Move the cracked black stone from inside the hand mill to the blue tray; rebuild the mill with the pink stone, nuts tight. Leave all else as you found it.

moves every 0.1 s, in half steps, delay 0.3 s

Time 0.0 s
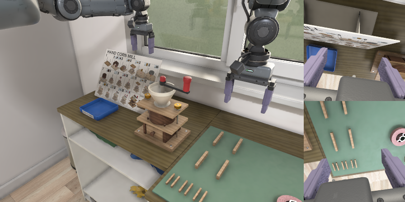C530 R566583386500600500579500438094e542485324 L486575508500600500579500438094e419519466

hold
R499500498
R500500496 B500499502
R500500491500502500500 B499499505
R501500488500504500500 B498498508
R499502485500504500500 B498497510
R500500482500504500500 B498496511
R501498479500506500500 B498496513
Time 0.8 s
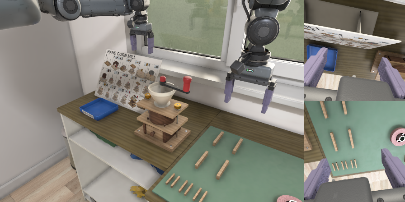C530 R566583386500600500579500438094e543485323 L485575509500600500579500439094e418519466

R499500476500506500500 B497496515
R499502471500506500500 B497495517
R499500470500508500500 B497495519
R501498469500508500500 B496494520
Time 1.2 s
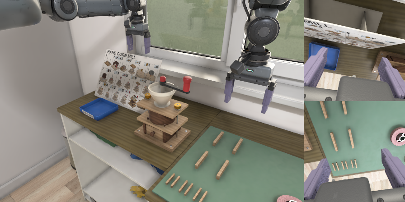C530 R566583386500600500579500438094e544485323 L481575510500600500582500442094e415519465

R500500470500508500500 B496494521
R499500466500508500500 B496494522
R499500466500510500500 B496494523
R497500465500510500500 B496493523
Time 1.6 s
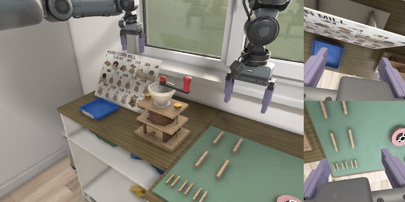C530 R566583386500600500579500438094e546485322 L473575511500600500585500447094e411519463

R499500462500508500500 B495493523
R500500462500508500500 B495493523
R499502463500510500500 B496493523
R500500466500510500500 B496494523
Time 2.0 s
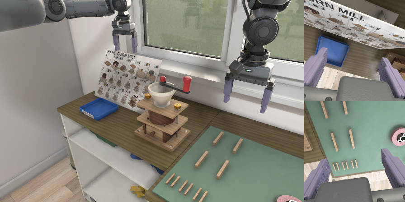C530 R566583387500600500579500438094e549484322 L464575513500600500588500453094e406519460

R499498467500508500500 B496494522
R498500468500508500500 B496494521
R501500469500508500500 B497494520
R500500471500508500500 B497495518
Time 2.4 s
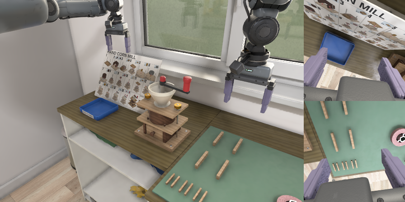C530 R566583387500600500579500438094e552484322 L456575513500600500591500460094e401519456

R499500474500506500500 B497495516
R499500476500504500500 B497496515
R500500480500504500500 B497496513
R500502486500504502500 B498497511
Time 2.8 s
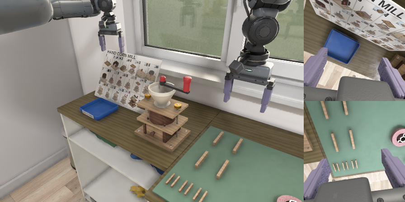C530 R566583387501600500579500438094e554483322 L448575513500600500594500465094e396519453

R500500488500504500500 B499497509
R500500490 B499498507
R499500494500502500500 B499499504
R499500496
